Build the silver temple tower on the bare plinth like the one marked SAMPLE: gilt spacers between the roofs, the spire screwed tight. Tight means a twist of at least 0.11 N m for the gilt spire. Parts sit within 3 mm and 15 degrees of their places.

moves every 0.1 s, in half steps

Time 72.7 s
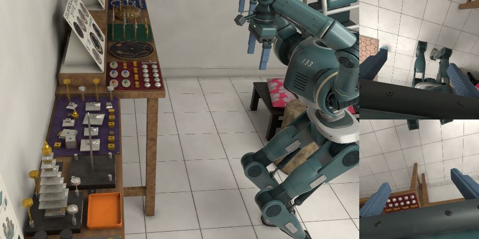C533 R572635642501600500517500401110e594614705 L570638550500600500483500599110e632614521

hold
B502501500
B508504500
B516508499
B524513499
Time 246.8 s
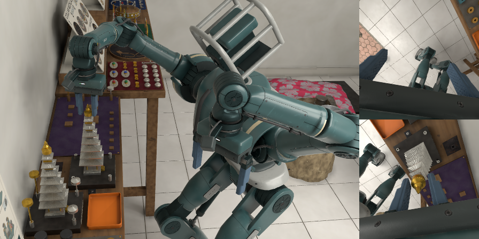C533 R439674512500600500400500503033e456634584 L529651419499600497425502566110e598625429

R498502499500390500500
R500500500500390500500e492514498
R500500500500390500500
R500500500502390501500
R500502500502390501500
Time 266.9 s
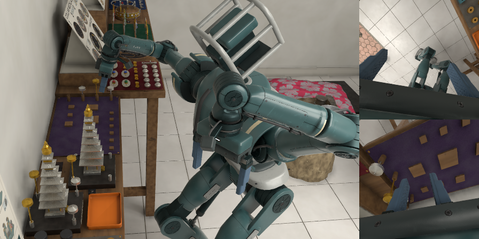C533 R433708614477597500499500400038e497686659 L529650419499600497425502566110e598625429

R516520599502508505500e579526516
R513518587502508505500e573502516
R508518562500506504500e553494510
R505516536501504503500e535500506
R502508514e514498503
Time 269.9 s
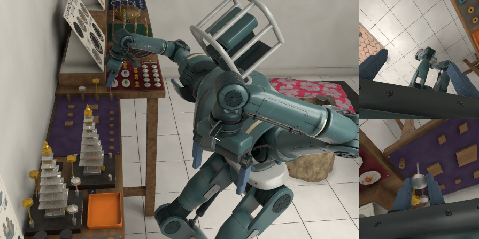C533 R439708620473596504488500401026e508683662 L529651419499600497425502566110e598625429

R515498392500508500500
R516498390497508501500
R516498390497508501500
R516498390498508499500
R517500388498510499500
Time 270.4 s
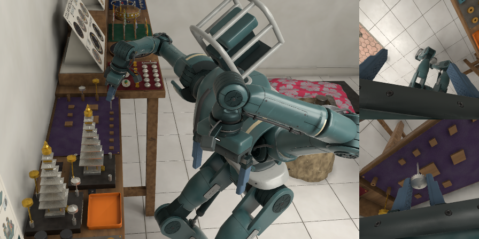C533 R443708594473596506481500402026e486673655 L529650419499600497425502566110e598625429

R517500388497510501500e403450430
R516498390499510502500e407444421
R516496390500510500500
R517498388498508499500
R518500391498508499500
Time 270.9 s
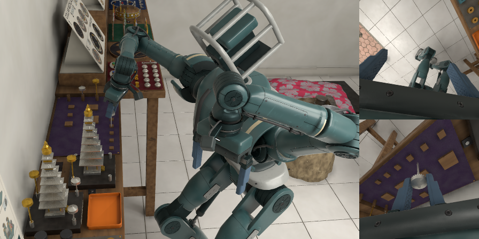C533 R448707561474596509471501404026e461659632 L529651419499600497425502566110e598625429

R518500391497510501500
R518498391497510501500e454466384
R519498389498508499500e465470380
R516498390498506499500e476478381
R516500390498504499500e485486381
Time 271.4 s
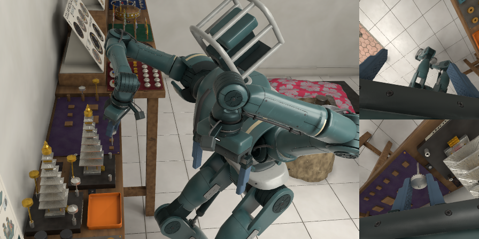C533 R453707533475596511463501407026e450651600 L529651419499600497425502566110e598625429

R514500389e494490386
R513500391
R505504398499500502500
R499508411
R494508435
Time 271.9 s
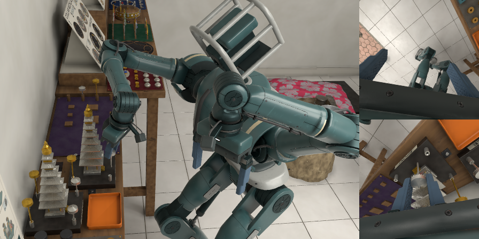C533 R456708505475596511462501407026e450650572 L529651419499600497425502566110e598625429

R493506461
R495504484
hold
R498500499
hold
hold
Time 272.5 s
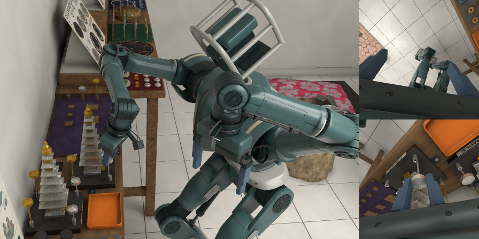C533 R455709500474596510462500407026e451651567 L529651419499600497425502566110e598625429

R501504503
R504508506
R504510506
R503510504
R500510500
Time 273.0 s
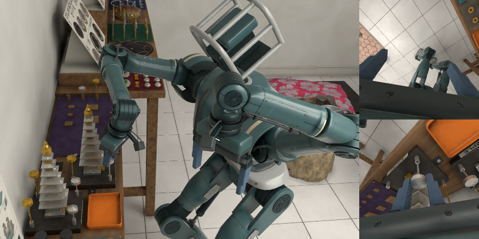C533 R456711501474596510462500407026e451652568 L529651419499600497425502566110e598625429

R500512500
R500512500
R500512500
R500512500
R500512500
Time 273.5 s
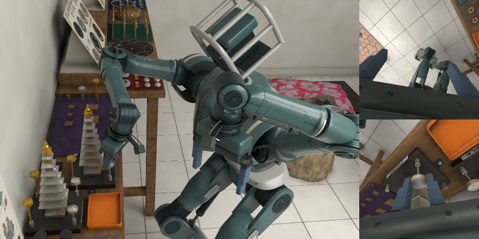C533 R456714501474596510462500407026e450654567 L529651419499600497425502566110e598625429

R500512500
R500512500
hold
hold
hold
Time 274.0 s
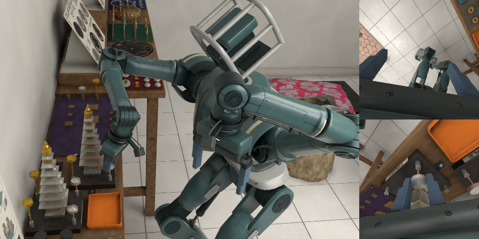C533 R456716501474596510462500407026e450655567 L529651419499600497425502566110e598625429

R498500499500500500514
R498496499500500500512
R500484500
R501470503
R504452515
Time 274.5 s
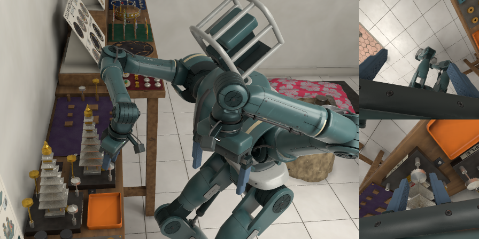C533 R456712501474596510462500407038e450653568 L529651419499600497425502566110e598625429

R503440535
R500448563
R497466588
R489484604e495492605
R483496612e500500614
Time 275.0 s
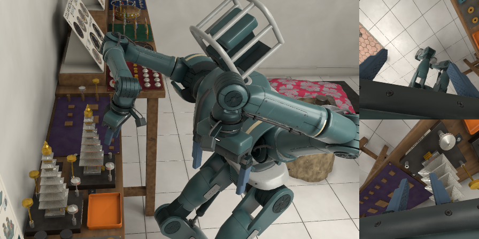C533 R454702521474596510462499407038e450648586 L529651419499600497425501566110e598625429

R478500612502498496500
R474502612501494494500
R470502610499492493500
R468502611500492491500
R468500611500492491500
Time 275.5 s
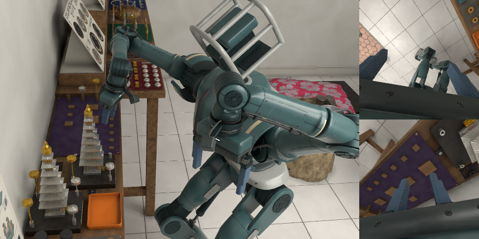C533 R447702551479598507468500405038e455655619 L529651419499600497425501566110e598625429

R467500608500492491500
R467500608500490491500
R467500608500490491500
R469502609499490493500
R469502609499492493500
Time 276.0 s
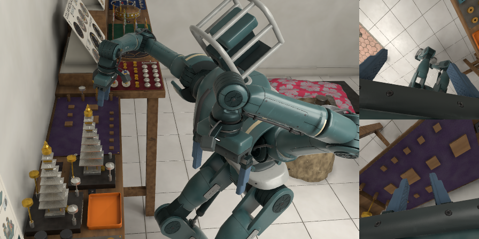C533 R438702580486599504477501403038e471665644 L529651419499600497425501566110e598625429

R467500608500492491500
R468498607500490491500
R468500607500490491500
R467500608500490491500
R467500608499490493500
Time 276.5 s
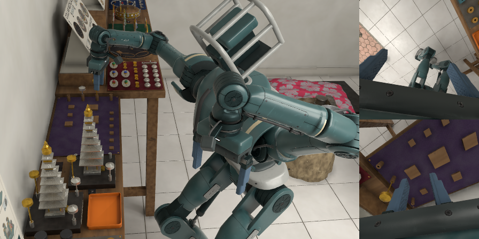C533 R429702608494600501486501401038e485672654 L529651419499600497425501566110e598625429

R468500607499492493500
R471502600499492493500
R473506587499492493500
R481512562500494496500
R487514536501496498500
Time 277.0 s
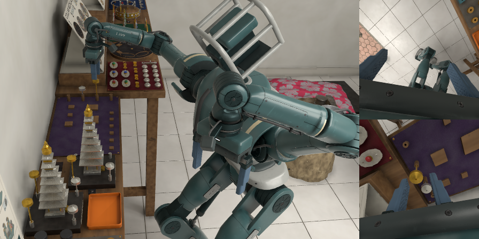C533 R423704630500600499492499400038e489673657 L529651419499600497425502566110e598625429

R495508515
R498502504
hold
hold
hold
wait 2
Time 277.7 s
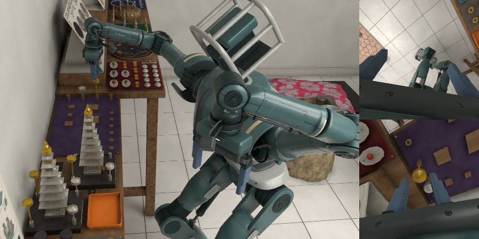C533 R422704631500600500492500400038e489673657 L529651419499600497425502566110e598625429

R499500497
hold
hold
hold
R500512500
R499526502
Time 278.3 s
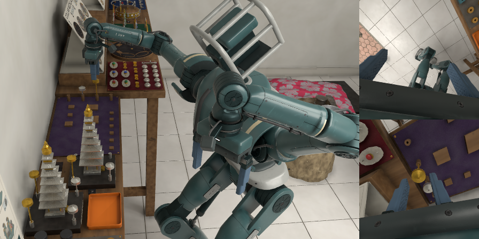C533 R422705631500600500493500400038e489673657 L529651419499600497425502566110e598625429

R499532502
R499528502
R500518500
R500510500
hold
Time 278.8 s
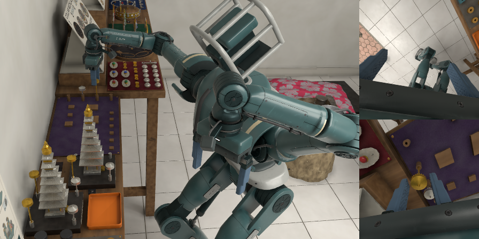C533 R422711631500600500492500400038e491674658 L529651419499600497425502566110e598625429

hold
R500500500500500500462
hold
hold
hold
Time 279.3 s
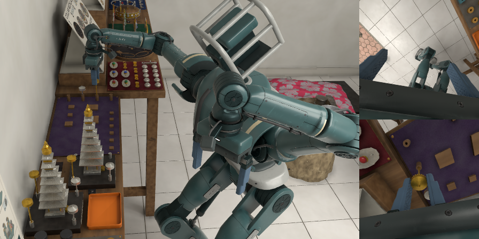C533 R422712631500600500492500400027e491674658 L529651419499600497425502566110e598625429

R500498500
R500488500
R500474500
R500460500
R501452498
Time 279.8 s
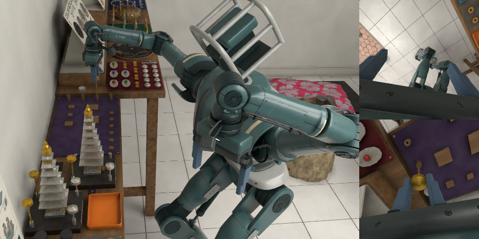C533 R422707631500600500492500400026e490674657 L529651419499600497425502566110e598625429

R499458484501498498500
R500472464501496498500
R499484435500494500500
R498490412500494500500
R497494398500494500500
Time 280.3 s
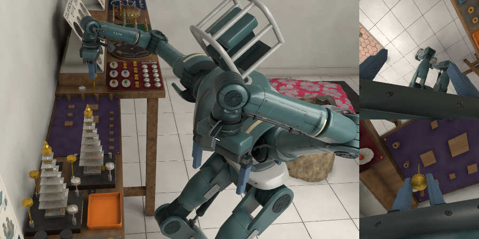C533 R422699619500600500496500400026e483671654 L529650419499600497425502566110e598625429

R497498394498494499500
R497498394498494499500
R497498392500492500500e450478457
R496498391499492502500
R497498392499492502500
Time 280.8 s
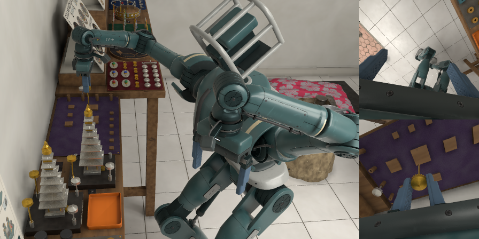C533 R421699590500600500502500400026e470667643 L529651419499600497425502566110e598625429

R497500392498492499500
R497500394498492499500
R497500394500494500500
R497498392499494502500
R497498392499492502500
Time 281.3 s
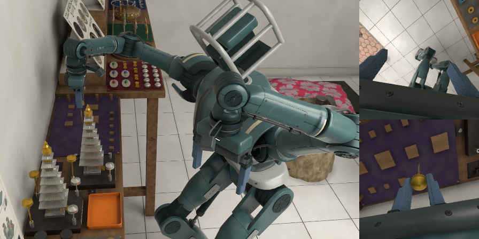C533 R421699562500600500509500400026e456663625 L529651419499600497425502566110e598625429

R499500393498492499500
R501502394498494499500e468486415
R505504395499496502500e474486416
R508506402499498502500e480490419
R509508413e486496429
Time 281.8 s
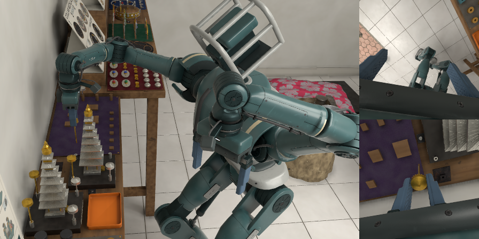C533 R422700534500600500514500401026e448660603 L529650419499600497425502566110e598625429

R508506439e492494447
R505504462e496496467
R502500483
hold
hold
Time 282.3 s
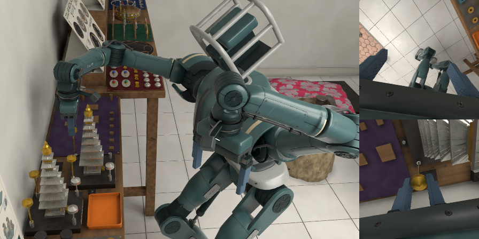C533 R423701524500600500514500401026e447659594 L529651419499600497425502566110e598625429

hold
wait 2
R500506500
R500510500
R502512501
R500512500
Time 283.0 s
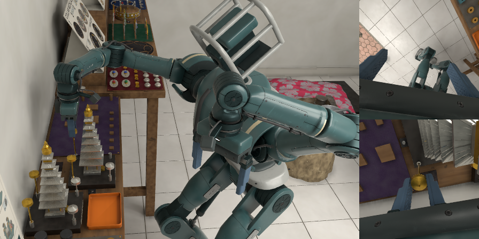C533 R423702524500600500514500401026e447660595 L529651419499600497425502566110e598625429

R500512500
R500512500
R500512500
R500512500
R500510500
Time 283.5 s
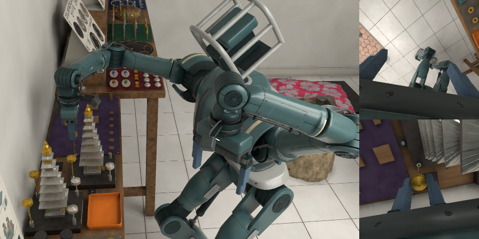C533 R423706524500600500514500401026e447662595 L529651419499600497425502566110e598625429

R500510500
R500512500
R500510500
R500506500
hold
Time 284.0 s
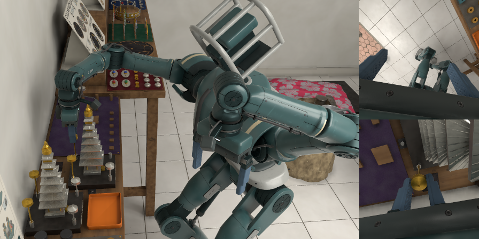C533 R423708524500600500514500401026e446663596 L529651419499600497425502566110e598625429

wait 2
R500500500500500500515
R500496500500500500512
R500486500
R499474502
R498466513
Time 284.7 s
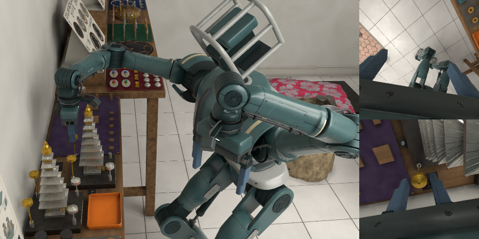C533 R423705524500600500514500401038e447662595 L529651419499600497425502566110e598625429

R495466529501502503500
R491478558500504504500
R487492585501506507500
R484504601500506509500
R484508606500506509500
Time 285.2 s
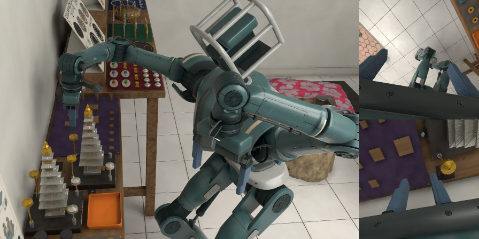C533 R420701541495600500510500400038e450661610 L529651419499600497425502566110e598625429

R485510608501506507500
R485512608501506507500
R483514607501506507500
R484514606501506507500
R485512608501506507500
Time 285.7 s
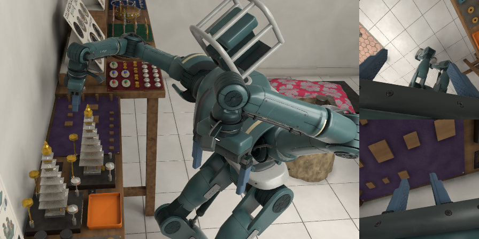C533 R416704570488599500505501400038e461666633 L529651419499600497425501566110e598625429

R485512608500506509500
R486514607500506509500
R486514607501506507500
R485512608501506507500
R485512608501506507500
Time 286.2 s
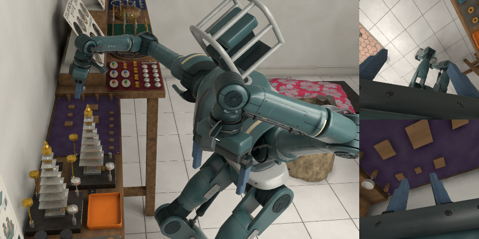C533 R412707598481598501499500400038e476671649 L529651419499600497425501566110e598625429

R486512607500506509500
R486514605500506509500
R487516598501506507500
R487518585500504504500
R491516560500504504500
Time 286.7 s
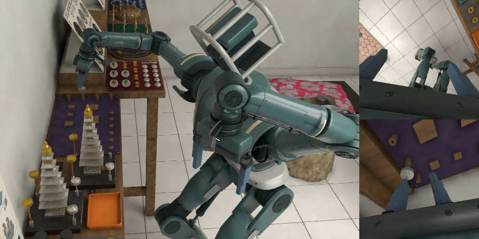C533 R408711625474597501494500400038e488673656 L529651419499600497425502566110e598625429

R495516533
R498510513501502503500
hold
R500500500
hold
R500502500
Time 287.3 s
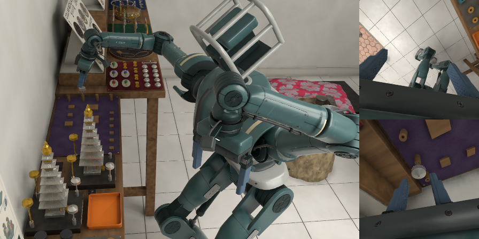C533 R407713629473596502493500400038e491673658 L529651419499600497425502566110e598625429

R500512500
R498524499
R498530499
R500530500
R500520500
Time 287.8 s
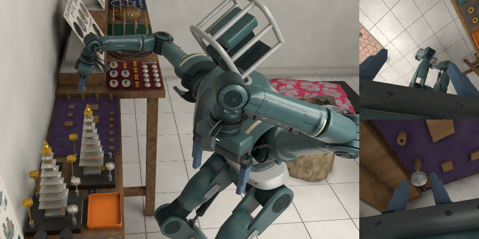C533 R407719629473596502493500400038e491673658 L529651419499600497425502566110e598625429

hold
R500502500
R500500500500500500462
hold
R500500500
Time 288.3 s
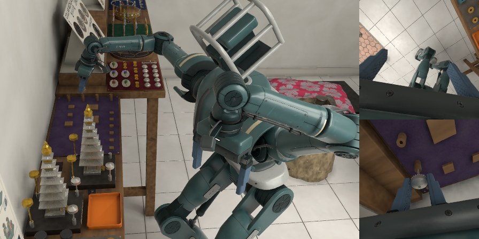C533 R407720629473596502493500400029e491673658 L529651419499600497425502566110e598625429

hold
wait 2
R500498500
R500488500
R500474500
R500460500
